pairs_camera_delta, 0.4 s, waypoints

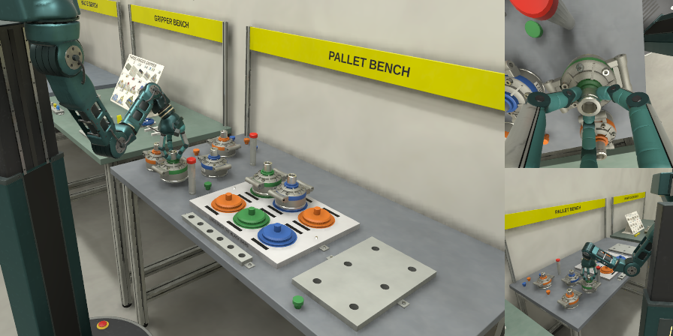R -297 -49 1711, -2 91 41, -99 -8 12, 25, tips 0 -20 152, 18 10 152, -18 11 152. Base. Camera 764, 2 -91 -41

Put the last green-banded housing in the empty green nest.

position x=+41 y=-65 z=-23 grip=-15 thumb thumb_x=+0 thumb_y=+28 thumb_z=-16 index index_x=-33 index_y=-19 index_z=-25 middle middle_x=+34 middle_y=-20 middle_z=-26
